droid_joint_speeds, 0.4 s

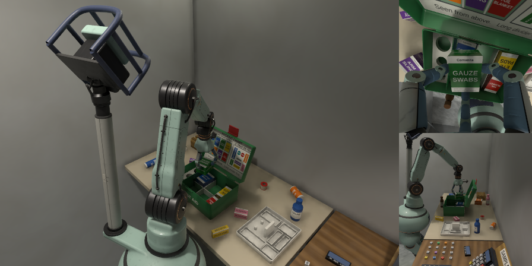R joints -8 7 120 -1 45 135, 377 56 168, 1 1 -100, -60 -80 -1, 63, tips 0 -40 146, 35 20 146, -33 19 146. Torso joints 277. Base. Camera -546 -413 962, 76 40 -51, 46 -89 -1

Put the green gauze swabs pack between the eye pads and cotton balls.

[0.37, -0.10, 0.13, 0.07, -0.03, 0.09, 0.66, 0.000, 0.000, 0.000, 0.000, 0.000, 0.000, 0.000, 0.000, 0.000, 0.000, 0.000, 0.000, 0.000]
